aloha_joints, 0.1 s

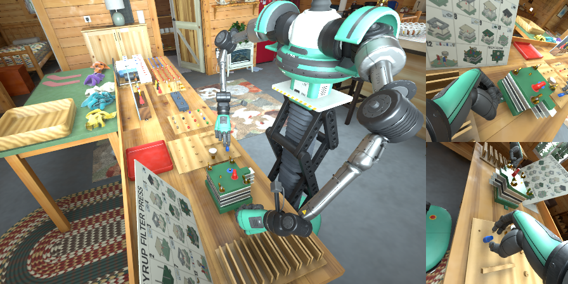R joints 51 67 -101 116 46 -20 6, 300 -154 55, 0 0 -100, 50 87 0, 25, tips 15 27 124, 24 67 125, 7 67 125, -9 40 66, -21 39 59. L joints 70 49 -126 59 13 48 126, 450 246 86, -34 -75 -56, -94 30 17, 0, tips 21 -44 80, 17 -47 124, 7 -44 74, -10 -40 66, -22 -38 60. Torso joints 439. Base. Camera 735 661 719, -33 -74 -58, -90 44 -5
[1.224, 0.861, -2.197, 1.037, 0.221, 0.842, 2.197, 0.00, 0.021, -0.044, 0.080, 0.017, -0.047, 0.124, 0.007, -0.044, 0.074, -0.010, -0.040, 0.066, -0.022, -0.038, 0.060, 0.897, 1.163, -1.771, 2.017, 0.806, -0.353, 0.106, 0.26, 0.015, 0.027, 0.124, 0.024, 0.067, 0.125, 0.007, 0.067, 0.125, -0.009, 0.040, 0.066, -0.021, 0.039, 0.059, 0.439, 0.000, 0.000, 0.000]

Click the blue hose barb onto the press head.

[1.222, 0.860, -2.196, 1.034, 0.222, 0.843, 2.197, 0.00, 0.022, -0.044, 0.080, 0.018, -0.048, 0.124, 0.007, -0.044, 0.074, -0.010, -0.040, 0.067, -0.022, -0.038, 0.060, 0.863, 1.127, -1.775, 1.964, 0.751, -0.322, 0.143, 0.26, 0.015, 0.027, 0.124, 0.024, 0.067, 0.125, 0.007, 0.067, 0.125, -0.010, 0.040, 0.066, -0.021, 0.039, 0.059, 0.439, 0.000, 0.000, 0.000]
